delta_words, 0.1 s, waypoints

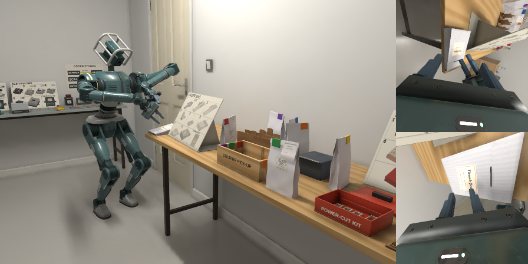R -250 350 1889, 60 70 39, -59 71 -38, 33. L -279 284 2000, 49 63 -60, 24 -76 -60, 90. Base. Camera 435, 0 22 97, 100 0 0

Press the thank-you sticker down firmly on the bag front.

R left 12 up 16 near 8 tipaway 0 open 18 L left 4 up 8 away 3 cw 1 open 1 B500500500
